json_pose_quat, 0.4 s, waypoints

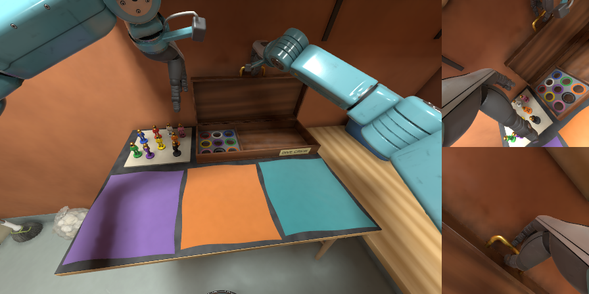R 794 -157 264, 62 4 -79, 78 5 62, 11, tips 15 28 124, 16 65 125, 7 44 72. L 561 82 260, 0 0 -100, -100 0 0, 96, tips 15 12 123, 21 -106 124, 4 -106 125. Base. Head -3 43. Camera 185 -4 425, 73 -4 -68, -5 -100 0
{"right": {"position": [0.794, -0.157, 0.264], "rotation": [0.223, 0.647, 0.689, 0.240], "gripper": 0.011, "thumb": [0.015, 0.028, 0.124], "index": [0.016, 0.065, 0.125], "middle": [0.007, 0.044, 0.072]}, "left": {"position": [0.561, 0.082, 0.260], "rotation": [0.000, 0.707, -0.707, 0.000], "gripper": 0.096, "thumb": [0.015, 0.012, 0.123], "index": [0.021, -0.106, 0.124], "middle": [0.004, -0.106, 0.125]}, "base": [0.000, 0.000, 0.000], "head": [-0.051, 0.750]}

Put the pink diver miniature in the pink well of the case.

{"right": {"position": [0.792, -0.157, 0.265], "rotation": [0.223, 0.647, 0.690, 0.235], "gripper": 0.012, "index": [0.015, 0.064, 0.125], "middle": [0.007, 0.044, 0.073]}, "left": {"position": [0.561, 0.082, 0.261]}, "head": [-0.051, 0.747]}
